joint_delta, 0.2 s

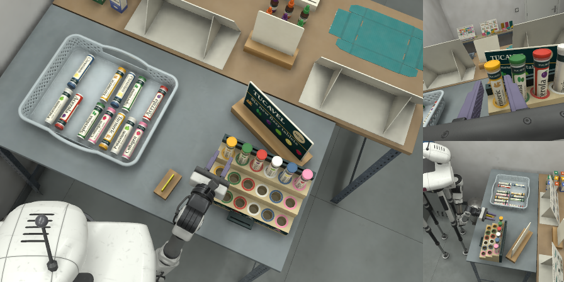R joints 109 26 -33 141 -127 77 -6, 502 -402 1103, 88 -45 -16, -45 -89 1, 35. Torso joints 646. Base. Camera 7 -262 2494, 37 -7 -93, -1 -100 7

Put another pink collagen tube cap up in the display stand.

R501500501500503500499500
